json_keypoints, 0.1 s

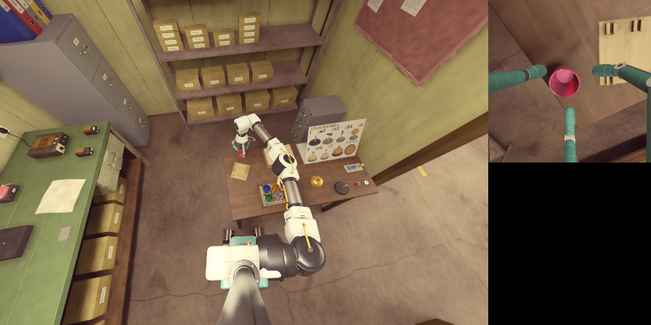R 695 -11 915, -1 0 -100, -62 78 1, 68, tips 0 -40 199, 35 20 200, -35 20 200. Base. Camera 50 -8 1940, 47 -1 -88, -3 -100 0
{"arm": {"points": [696.9, -11.8, 1034.6, 722.9, -45.8, 914.2, 667.9, 22.9, 915.1], "thumb": [0.0, -40.3, 199.1], "index": [34.8, 20.4, 199.8], "middle": [-35.2, 20.4, 199.7]}, "base": [0.0, 0.0, 0.000]}

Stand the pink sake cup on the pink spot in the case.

{"arm": {"points": [709.1, 1.4, 1015.3, 736.6, -32.8, 895.2, 681.3, 35.9, 895.4], "thumb": [0.0, -40.0, 199.2], "index": [34.4, 20.1, 199.8], "middle": [-34.6, 19.9, 199.7]}, "base": [0.1, -0.1, 0.000]}
